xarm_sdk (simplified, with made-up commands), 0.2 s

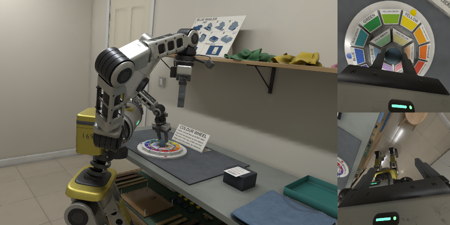R 283 -189 450, 0 0 -100, 0 -100 0, 110. L 207 527 79, 19 29 -94, 84 -54 0, 43. Base. Camera 272 -1117 598, -3 98 -20, 99 5 9
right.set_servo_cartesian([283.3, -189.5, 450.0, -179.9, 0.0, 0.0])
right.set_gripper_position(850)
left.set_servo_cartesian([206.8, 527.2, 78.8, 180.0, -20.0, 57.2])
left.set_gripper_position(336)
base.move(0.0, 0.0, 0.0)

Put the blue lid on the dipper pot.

right.set_servo_cartesian([283.4, -189.3, 450.0, -179.9, 0.0, 0.0])
left.set_servo_cartesian([206.8, 527.2, 74.8, 180.0, -20.0, 57.2])
left.set_gripper_position(259)
